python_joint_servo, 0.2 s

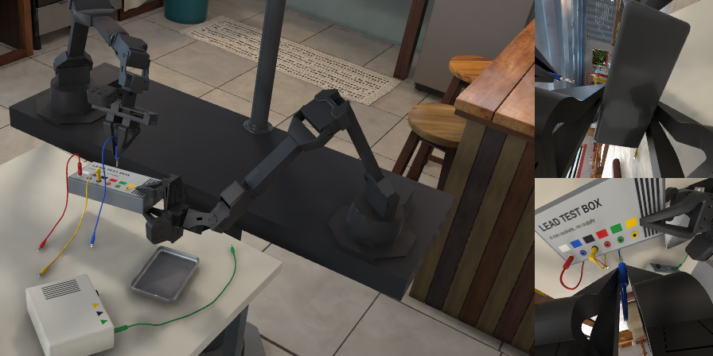R joints 58 27 61 -17 76 60, 403 -40 203, 39 8 -92, -1 100 8, 8. L joints 36 34 103 112 61 -54, 394 19 100, -2 -99 -15, 5 15 -99, 41. Camera 1411 761 1010, -77 -33 -55, -47 87 13
right.servo_j([1.006, 0.476, 1.060, -0.304, 1.323, 1.047])
right.gripper.move(0.008)
left.servo_j([0.635, 0.602, 1.805, 1.947, 1.056, -0.936])
left.gripper.move(0.041)

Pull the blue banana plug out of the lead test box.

right.servo_j([1.008, 0.476, 1.040, -0.307, 1.344, 1.054])
right.gripper.move(0.000)
left.gripper.move(0.031)
